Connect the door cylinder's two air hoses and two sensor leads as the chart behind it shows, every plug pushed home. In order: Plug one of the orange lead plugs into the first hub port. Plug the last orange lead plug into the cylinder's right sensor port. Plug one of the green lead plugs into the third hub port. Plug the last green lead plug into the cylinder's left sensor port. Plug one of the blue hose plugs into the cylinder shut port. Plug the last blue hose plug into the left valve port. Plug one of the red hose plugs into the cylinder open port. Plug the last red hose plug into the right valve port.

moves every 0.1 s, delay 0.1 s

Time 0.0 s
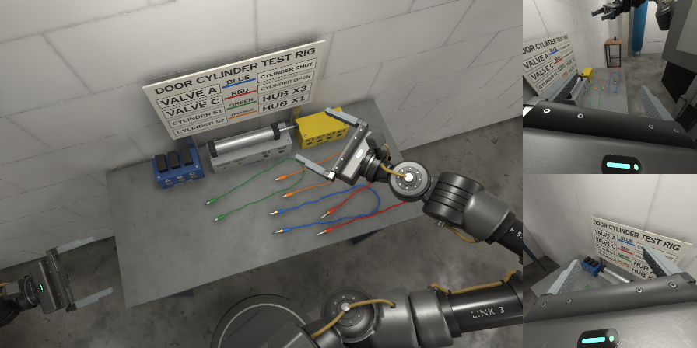C570 R524666332422524558554478581110e626638253 L408695265591510539535530411110e349702172

hold
B500500494
B500500479
R501500500 B500500461
R503500500 L502500501 B500500447
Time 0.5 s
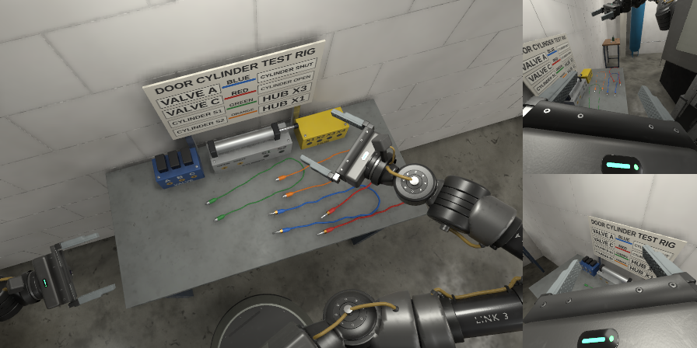C570 R531666330426524562558478578110e630638246 L412695270593510534530530409110e349702181

B500500443
B500500448
B500500463
L498500499 B500500482
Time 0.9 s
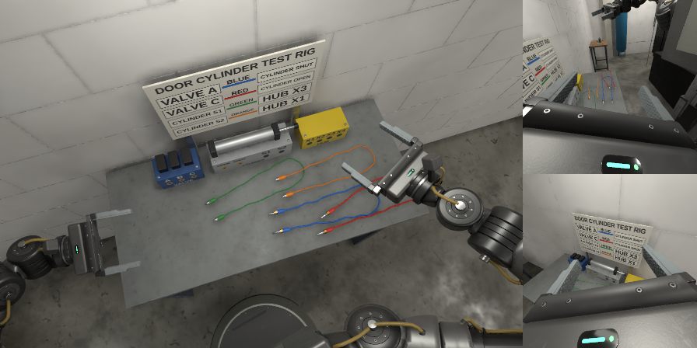C570 R554667324435524573569478569110e638638226 L427695282597510520516530406110e350702203

hold
R496500500 L497500499
hold
hold
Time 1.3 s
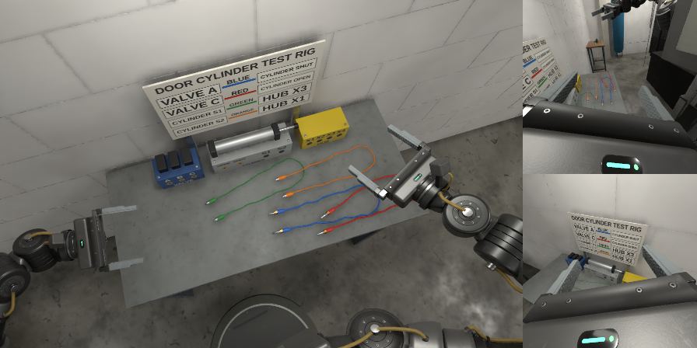C570 R553666324436524573570478568110e638638225 L427695282598510520516530406110e350702204

hold
hold
hold
R499499500
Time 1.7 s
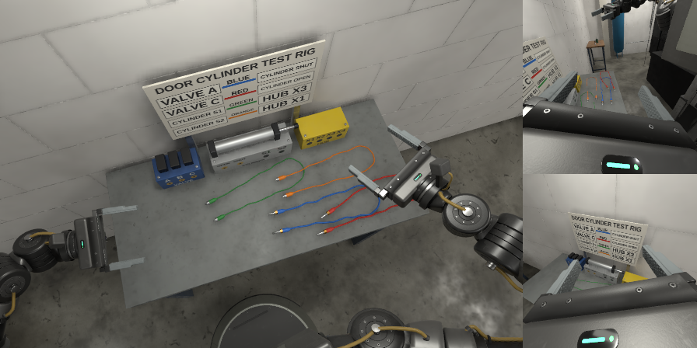C570 R554667324436524573570478568110e638638226 L427695282598510520516530406110e350702203

hold
hold
R498510503500500500460
R494521507500500500460
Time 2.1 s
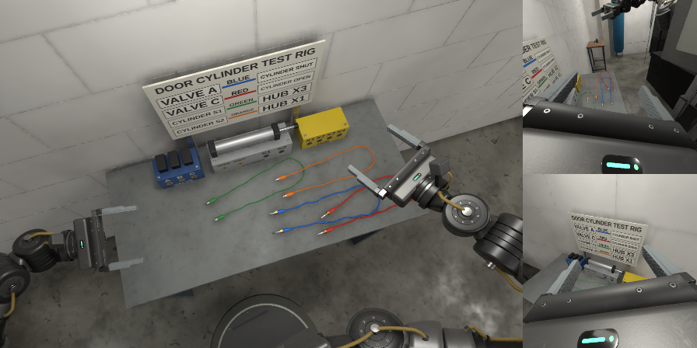C570 R553668324436524573570478568110e638638227 L427695282598510520516530406110e350702203

R490532512500500500460e506518531
R487541515e506524539
R485548517500500500460
R484549517500500500460
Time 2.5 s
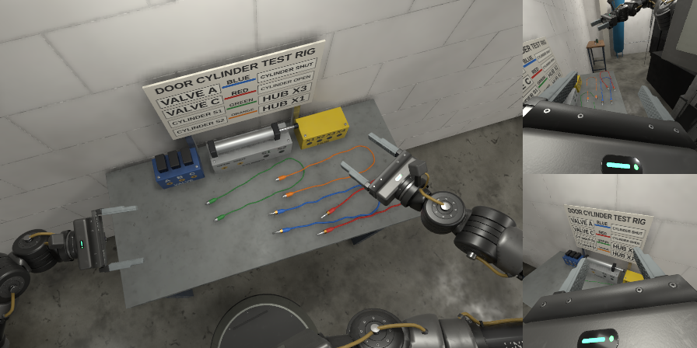C570 R548683330436524573569478569066e641648242 L427695282598510520516530406110e350702203

R484551516499497498462
R484551515497493495500
R483552514495489492500
R483551513495486490500
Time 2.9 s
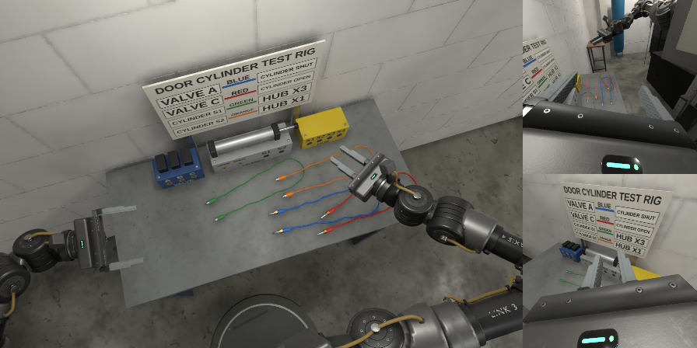C570 R541705336431531566561476575028e639661259 L427695282598510520516530406110e350702203

R485547512494486489500
R486545511494486489500
R487542509494486489500
R488541509494485489500
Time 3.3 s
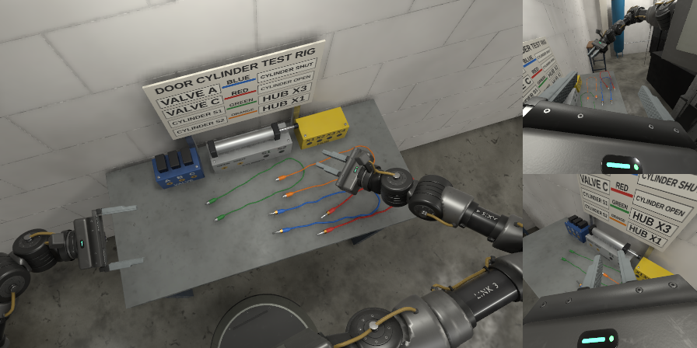C570 R535724341425546548541475588028e635671271 L427695282598510520516530406110e350702203

R488540509494485489500
R488539509494485489500
R489539509494486489500
R490538509495486489500
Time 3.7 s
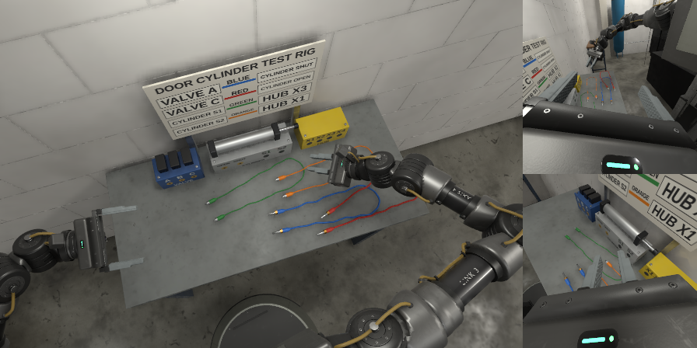C570 R530740345425561528517478596028e627682284 L427695282598510520516530406110e350702203

R490539509495485489500
R489539509494485489500
R489540509494486489500
R489541510494486489500
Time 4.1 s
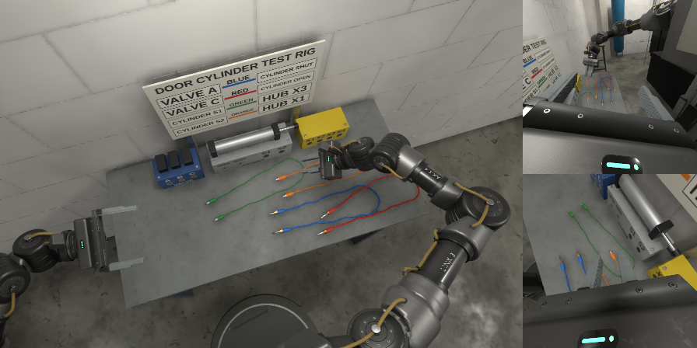C570 R526757349432573507494485599028e613692297 L427695282598510520516530406110e350702203

R489543510495486489500
R489544511495486489500
R489544512495487489500
R489542512496488490500
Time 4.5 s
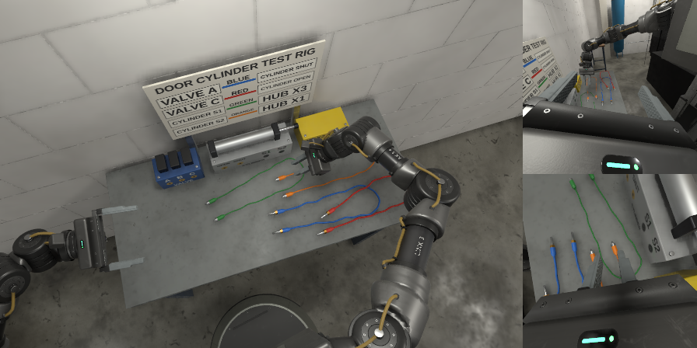C570 R521775353444582488472495596028e590698310 L427695282598510520516530406110e350702203

R491534509497491493500
R494524507498494495500e459501513
R498512504e479498507
R500504502
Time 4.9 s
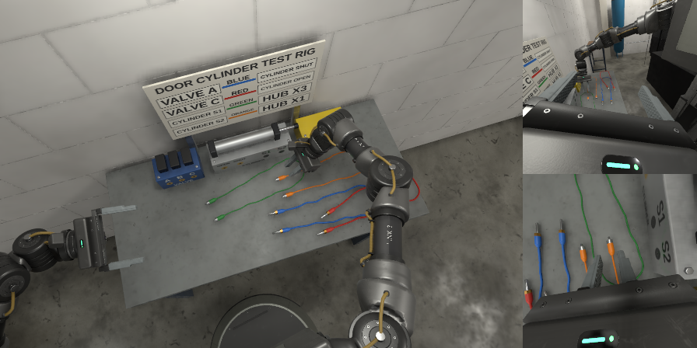C570 R518785356451585480463501593028e573699317 L427695282598510520516530406110e350702203

hold
hold
hold
R494510498501501499500
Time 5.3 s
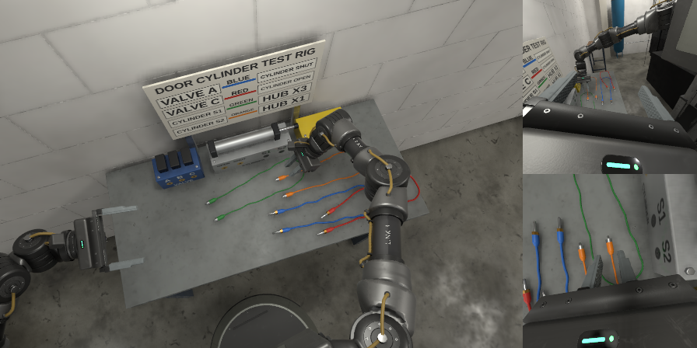C570 R519786356451585480463500593028e573699317 L427695282598510520516530406110e350702203

R489519496e495508498
R486526493e490512498
R487525494500501500500e489511499
R490521495e492509499
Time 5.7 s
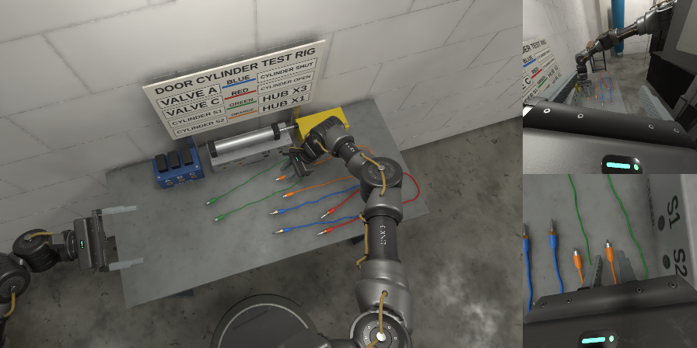C570 R514795354452586481464500593028e569704316 L427695282598510520516530406110e350702203

R492513497e495505499
R496507498
hold
hold
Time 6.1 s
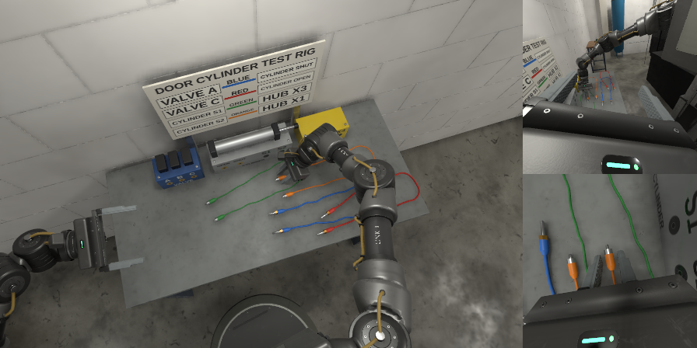C570 R512799353452586482464500593028e567705316 L427695282598510520516530406110e350702203

hold
R500500500500500500472
hold
hold
hold
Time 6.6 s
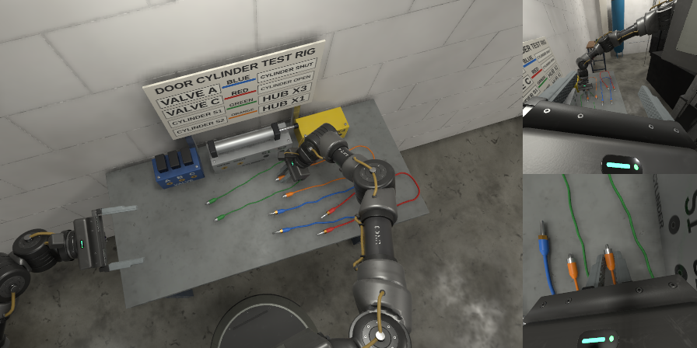C570 R512799353452586482464500593014e567705316 L427695282598510520516530406110e350702204

hold
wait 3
R504489500500501500500
R508480500500503500500
R510477501500509500500
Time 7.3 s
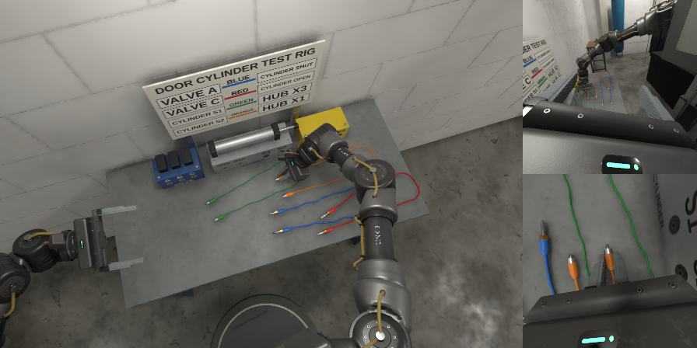C570 R512796353452586482466500594014e571703316 L427695282598510520516530406110e350702204

R510480502500516500500
R510483504500519501500
R510487505500520501500
R511490505500520500500
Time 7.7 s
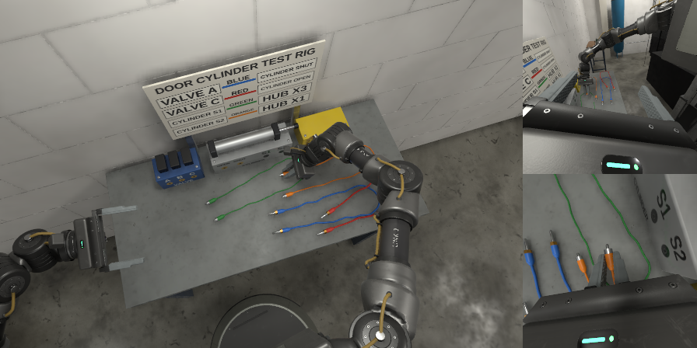C570 R517788354449586493487500599014e585701312 L427695282598510520516530406110e350702203

R511492505500520500500
R512493506500520501500
R513496506500520501500
R513497506501520500500
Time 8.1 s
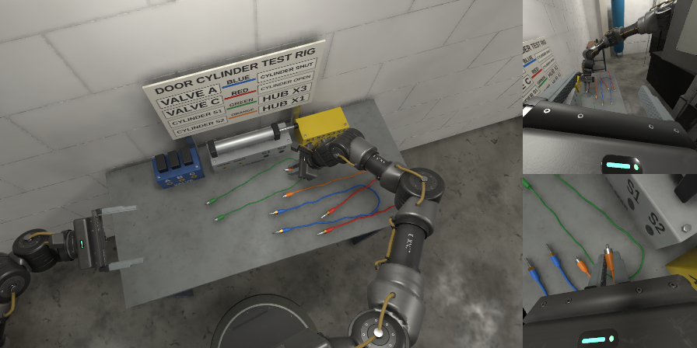C570 R521785357449585508516500599014e595701307 L427695282598510520516530406110e350702203

R513499506501520500500
R513499506500520500500
R513500506500520500500
R513501507500520500500
